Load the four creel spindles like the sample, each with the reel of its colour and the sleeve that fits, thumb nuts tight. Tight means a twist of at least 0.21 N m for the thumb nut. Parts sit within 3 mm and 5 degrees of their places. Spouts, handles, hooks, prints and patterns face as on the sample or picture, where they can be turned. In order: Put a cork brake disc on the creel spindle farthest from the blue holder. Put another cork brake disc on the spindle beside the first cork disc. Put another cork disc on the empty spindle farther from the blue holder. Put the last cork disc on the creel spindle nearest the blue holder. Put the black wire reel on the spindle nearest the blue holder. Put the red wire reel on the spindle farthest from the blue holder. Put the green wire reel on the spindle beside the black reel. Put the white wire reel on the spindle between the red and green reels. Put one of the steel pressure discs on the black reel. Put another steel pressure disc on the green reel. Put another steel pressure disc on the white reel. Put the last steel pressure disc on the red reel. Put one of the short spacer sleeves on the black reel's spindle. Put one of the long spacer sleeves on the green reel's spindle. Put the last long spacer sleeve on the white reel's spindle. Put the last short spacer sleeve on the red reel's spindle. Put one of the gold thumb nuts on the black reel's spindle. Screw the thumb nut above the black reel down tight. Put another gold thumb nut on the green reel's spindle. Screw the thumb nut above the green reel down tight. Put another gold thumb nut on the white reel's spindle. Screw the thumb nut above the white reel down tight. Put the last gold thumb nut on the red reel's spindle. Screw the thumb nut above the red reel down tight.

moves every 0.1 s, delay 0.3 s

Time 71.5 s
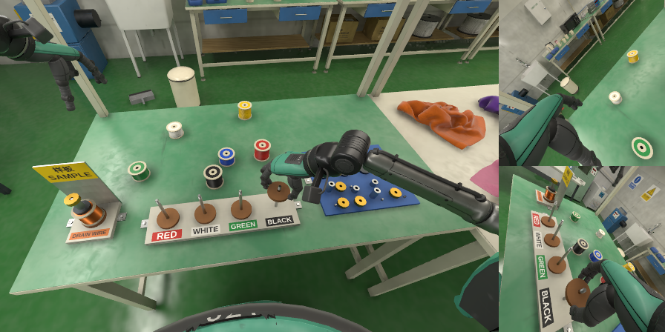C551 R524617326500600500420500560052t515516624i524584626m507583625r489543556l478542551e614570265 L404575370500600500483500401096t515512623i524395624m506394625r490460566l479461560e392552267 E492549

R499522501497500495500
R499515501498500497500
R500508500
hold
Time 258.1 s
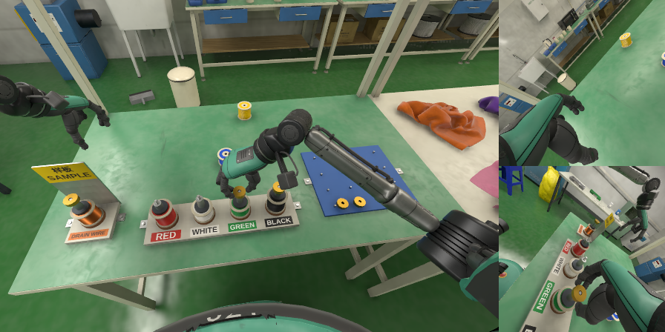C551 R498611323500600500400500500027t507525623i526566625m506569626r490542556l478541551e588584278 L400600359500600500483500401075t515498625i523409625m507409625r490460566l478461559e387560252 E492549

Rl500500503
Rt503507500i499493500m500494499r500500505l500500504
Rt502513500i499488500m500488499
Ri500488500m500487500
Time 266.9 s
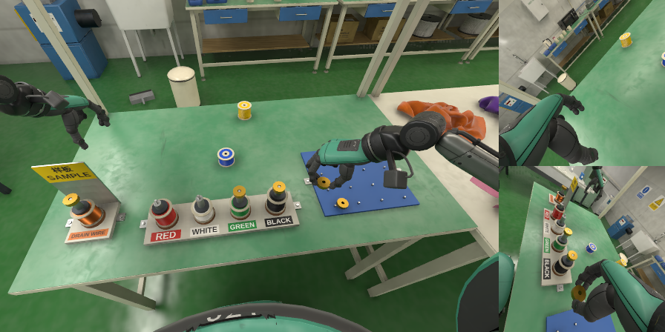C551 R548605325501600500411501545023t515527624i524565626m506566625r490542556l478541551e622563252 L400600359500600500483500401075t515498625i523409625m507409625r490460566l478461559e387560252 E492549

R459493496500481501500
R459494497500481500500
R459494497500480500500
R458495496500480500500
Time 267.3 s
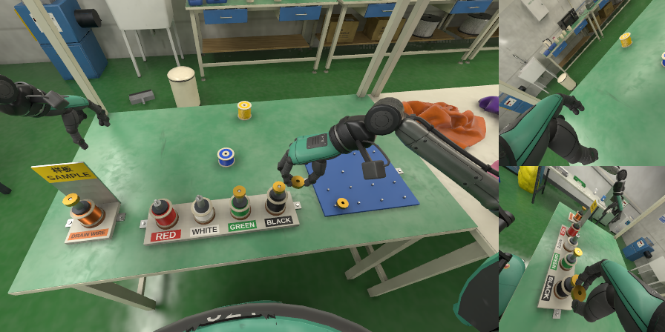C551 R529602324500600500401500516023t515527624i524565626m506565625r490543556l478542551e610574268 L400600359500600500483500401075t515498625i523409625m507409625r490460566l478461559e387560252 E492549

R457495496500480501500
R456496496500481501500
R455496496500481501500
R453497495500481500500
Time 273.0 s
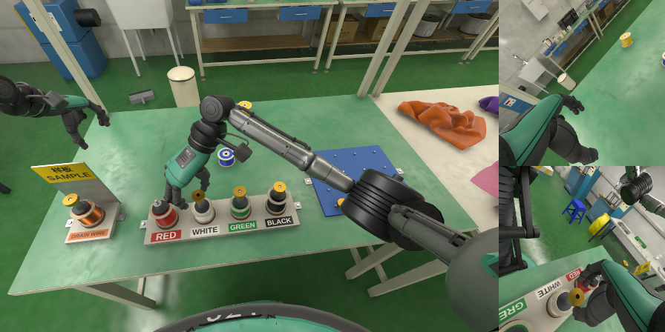C551 R471611317500600500421500439043t512516625i524574625m506574625r490541566l479539560e558579294 L400600359500600500483500401075t515498625i523409625m507409625r490460566l478461559e387560252 E492549

R481500494t498507500
R483499502t495509500
R488499510t491510499
R495500517t489507499
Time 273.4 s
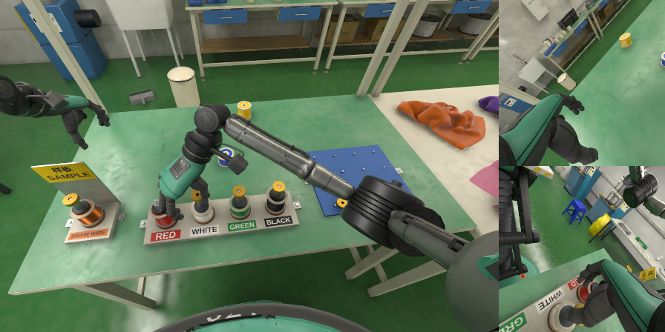C551 R468611311500600500421500439049t523510625i524574625m506574625r490541566l479539560e557580293 L400600359500600500483500401075t515498625i523409625m507409625r490460566l478461559e387560252 E492549

R503501520t489501500
R512502520t489495500
R519502516t491490501
R522502509t495485502
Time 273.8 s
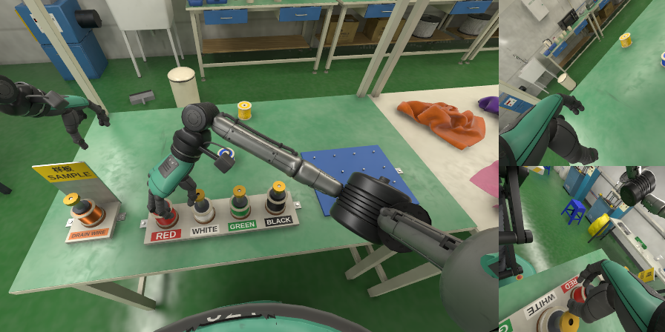C551 R463610313500600500421500439033t522526623i524574625m506574625r490541566l479539560e553579294 L400600359500600500483500401075t515498625i523409625m507409625r490460566l478461559e387560253 E492549

R521502500t501482503
R514501491t506486502
R506500485t508493501
R495500483t507497501
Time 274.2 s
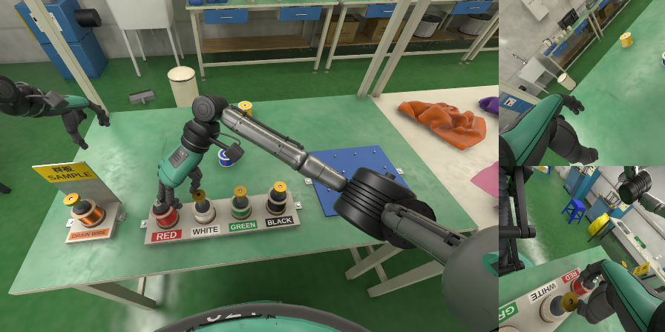C551 R468610318500600500421500439033t506526622i524574625m506574625r490541566l479539560e556578295 L400600359500600500483500401075t515498625i523409625m507409625r490460566l478461559e388560252 E492549

R489500483t506502500
R483500488t504506500
R481499493t501512500
R482499501t496516500
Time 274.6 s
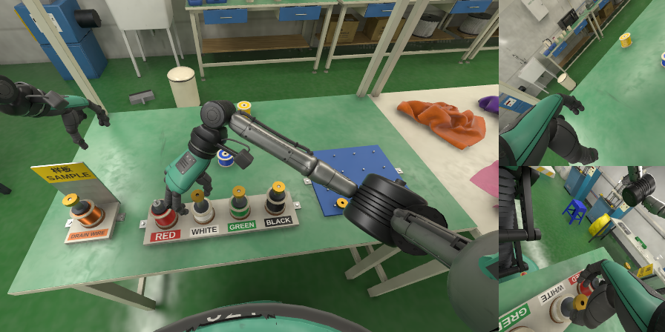C551 R470611313500600500421500439052t514507625i524574625m506574625r490541566l479539560e558580293 L400600359500600500483500401075t515498625i523409625m507409625r490460566l478461559e387560252 E492549

R486499509t493516499
R493500516t491516499
R501500521t489508499
R511501520t488501500
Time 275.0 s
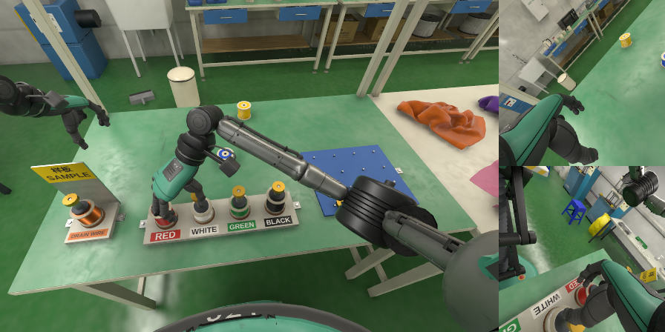C551 R465611311501600500421500439050t527509625i524574625m506574625r490541566l479539560e554580293 L399599359500600500483500401075t515498625i523409625m507409625r490460566l478461559e387560252 E492549

R518501516t489495501
R521501508t491488502
R520502502t498483503
R515502498t503482503
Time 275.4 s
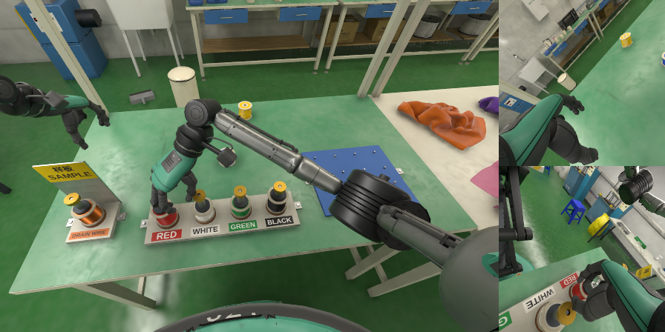C551 R465611316500600500421500439026t517534622i524574625m506574625r490541566l479539560e553578294 L400600359500600500483500401075t515498625i523409625m507409625r490460566l478461559e388560252 E492549

Rt508488502
Rt510493501
Rt507500500
Rt505504500
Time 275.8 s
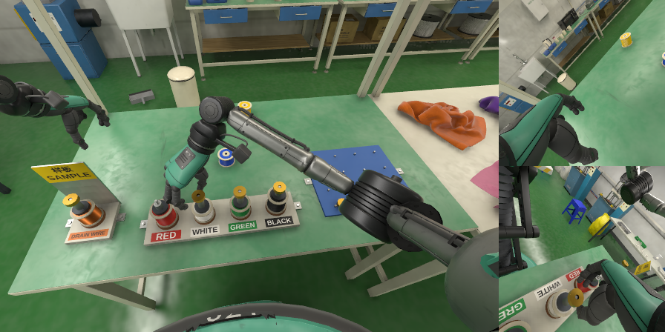C551 R471611318500600500421500439041t506518624i524574625m506574625r490541566l479539560e558579293 L400600359500600500483500401075t515498625i523409625m507409625r490460566l478461559e387560252 E492549

Rt502505500
Rt501504500
R500499501t500504500
Rt500504500
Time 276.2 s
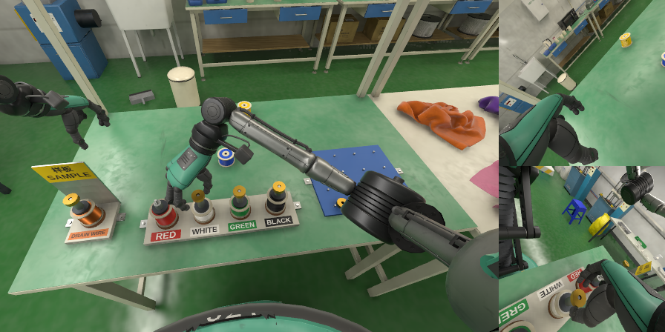C551 R472611318500600500421500439043t515516625i524574625m506574625r490541566l479539560e558579294 L400600359500600500483500401075t515498625i523409625m507409625r490460566l478461559e387560252 E492549

Rt500504500
Rt500504499
hold
Rt500505499
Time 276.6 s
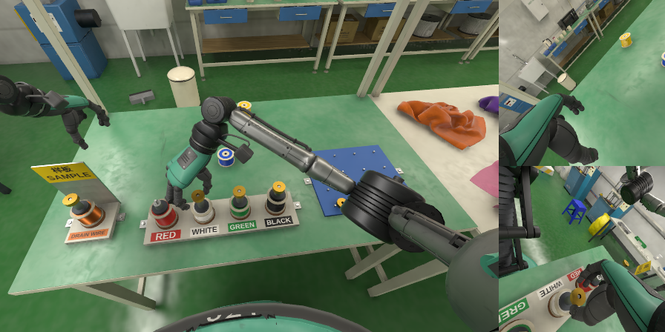C551 R472611318500600500421500439042t515517625i524574625m506574625r490541566l479539560e558579294 L400600359500600500483500401075t515498625i523409625m507409625r490460566l478461559e387560252 E492549

R500499495
R501499489
R498499483t500506499
R492500480
R485500482t502510499
R479499488t500514499
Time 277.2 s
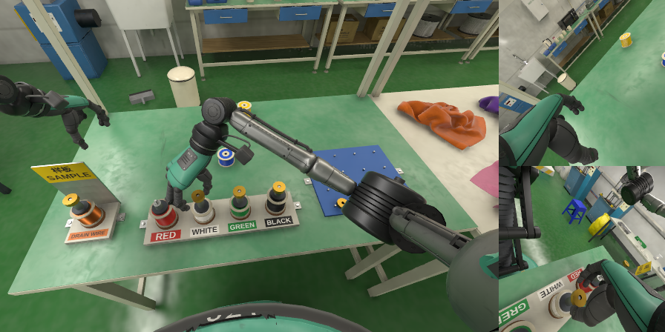C551 R472611316500600500421500439044t513515624i524574625m506574625r490541566l479539560e559580293 L400600359500600500483500401075t515498625i523409625m507409625r490460566l478461559e387560252 E492549

R478499498t496515499
R482500507t493510499
R491501514t494503500
R500500518t498496500
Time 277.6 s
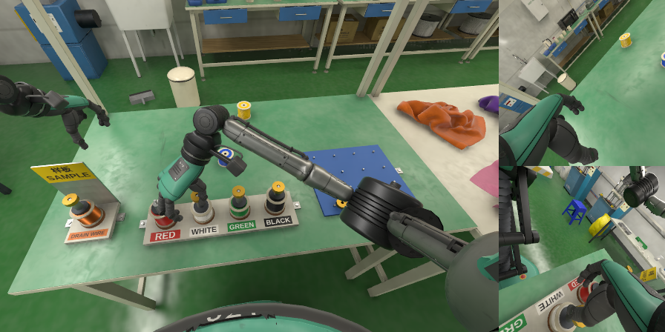C551 R467611311500600500421500439041t521518624i524574625m506574625r490541566l479539560e556581292 L399599359500600500483500401075t515498625i523409625m507409625r490460566l478461559e387560253 E492549

R509499518t500493501
R516500515t501491501
R520501509t502488502
R522501502t504487502
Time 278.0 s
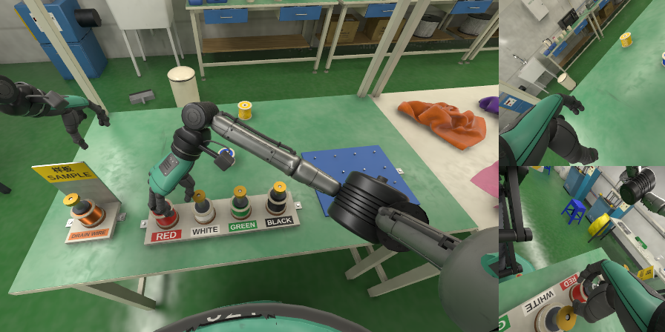C551 R463611315500600500421500439031t514528623i524574625m506574625r490541566l479539560e552579294 L400600359500600500483500401075t515498625i523409625m507409625r490460566l478461559e387560252 E492549

R518501492t507489501
R511500485t508494500
R501499482t505498500
R492500481t500504500
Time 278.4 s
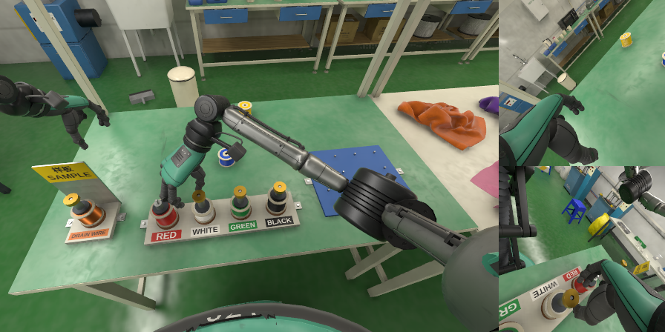C551 R469611319500600500421500439040t510519624i524574625m506574625r490541566l479539560e556578294 L400600359500600500483500401075t515498625i523409625m507409625r490460566l478461559e388560252 E492549

R486500485t498506500
R481500491t496509500
R480499499t494511499
R483500508t491510499
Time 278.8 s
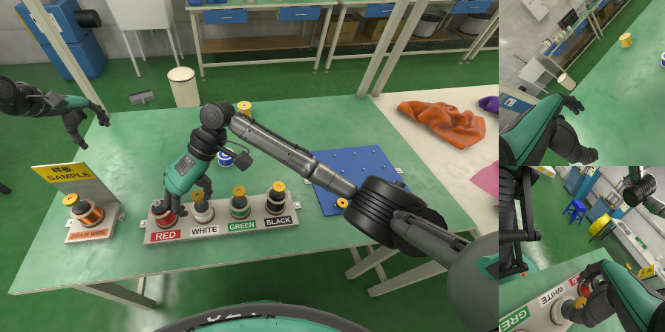C551 R471611313500600500421500439047t519512625i524574625m506574625r490541566l479539560e559581292 L400600359500600500483500401075t515498625i523409625m507409625r490460566l478461559e387560252 E492549

R489500515t488507499
R498501520t490501499
R508501520t494497500
R516500517t497495500
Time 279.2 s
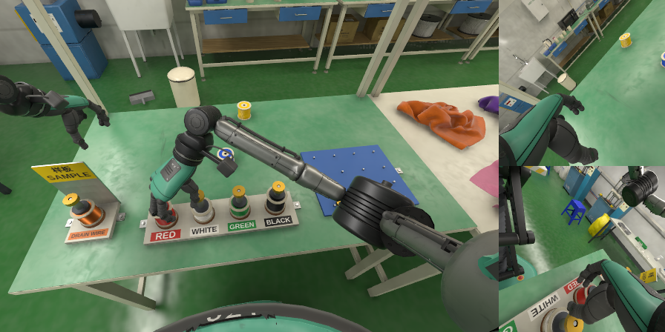C551 R464611311500600500421500439036t520523624i524574625m506574625r490541566l479539560e553580293 L400599359500600500483500401075t515498625i523409625m507409625r490460566l478461559e387560253 E492549

R520500510t500494501
R520500501t503494501
R515500492t505495501
R508499485t507497501
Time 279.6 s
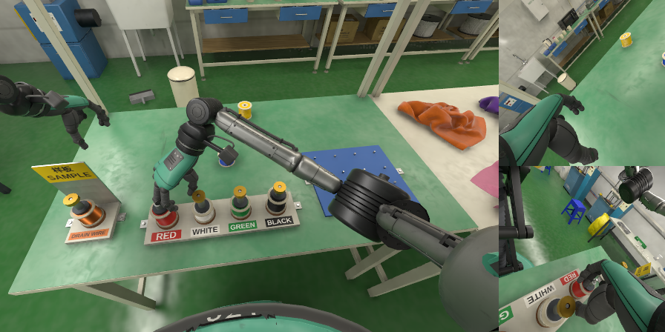C551 R466611318500600500421500439034t509525623i524574625m506574625r490541566l479539560e553578294 L400600359500600500483500401075t515498625i523409625m507409625r490460566l478461559e387560252 E492549

R500499482t507499500
R492500481t506502500
R485500484t505506500
R480500489t502510500
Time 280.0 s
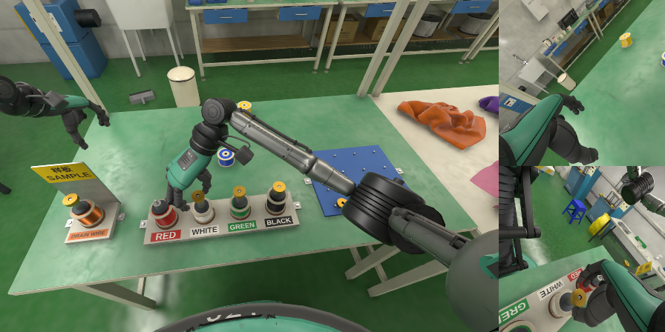C551 R472611317500600500421500439043t511516624i524574625m506574625r490541566l479539560e559580293 L400600359500600500483500401075t515498625i523409625m507409625r490460566l478461559e387560252 E492549

R479499497t498513499
R482499507t494512499
R488499515t492509499
R498500520t491503499
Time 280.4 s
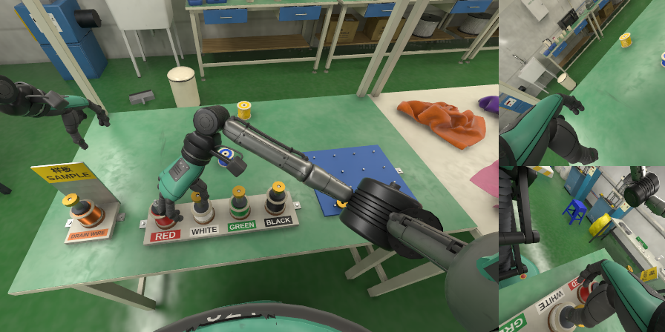C551 R468612311500600500421500439047t522512625i524574625m506574625r490541566l479539560e556581292 L399600359500600500483500401075t515498625i523409625m507409625r490460566l478461559e387560252 E492549

R507501520t492498500
R515501518t493494501
R520501512t496489502
R522501503t500487502
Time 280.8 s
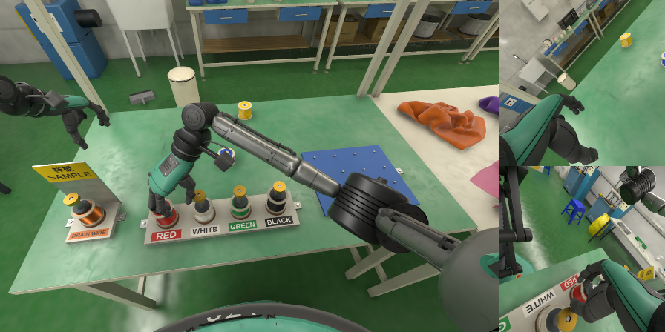C551 R464611314500600500421500439030t518529623i524574625m506574625r490541566l479539560e552579294 L400600359500600500483500401075t515498625i523409625m507409625r490460566l478461559e387560252 E492549

R519500499t504488502
R514498500t507492501
R509498503t506497501
Rt503501500
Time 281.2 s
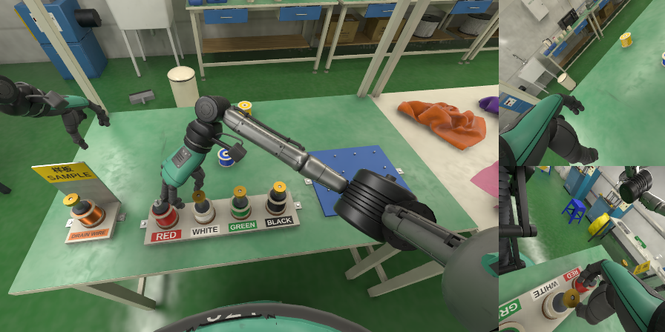C551 R470611319500600500421500439036t507523623i524574625m506574625r490541566l479539560e556579294 L400600359500600500483500401075t515498625i523409625m507409625r490460566l478461559e387560252 E492549

Rt502503500
hold
hold
Rt500503500i500497500m500497500
